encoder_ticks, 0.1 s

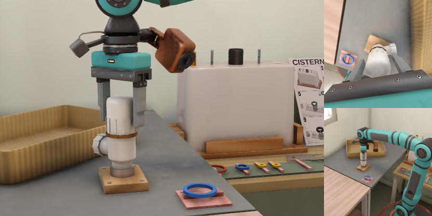R joints 9 -10 113 0 77 133, 540 -77 129, 0 0 -100, 61 -79 0, 76. Camera 662 829 326, -21 -96 -19, -98 21 0
2153,1933,3339,2049,2920,3560,76

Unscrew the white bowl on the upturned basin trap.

2153,1933,3339,2049,2919,3560,45
